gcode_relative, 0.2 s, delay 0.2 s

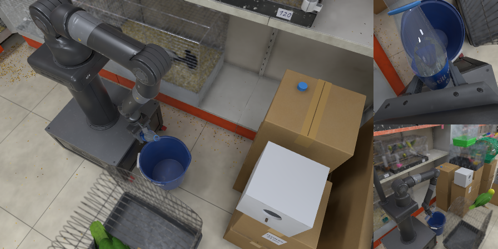R 343 -43 412, 25 -3 -97, -16 -99 -1, 58. Camera 837 -477 1579, -25 44 -86, 89 46 -2

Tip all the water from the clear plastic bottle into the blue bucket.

G91 G1 X0.0 Y0.0 Z0.0 A0.0 B0.0 C0.0 S51.3
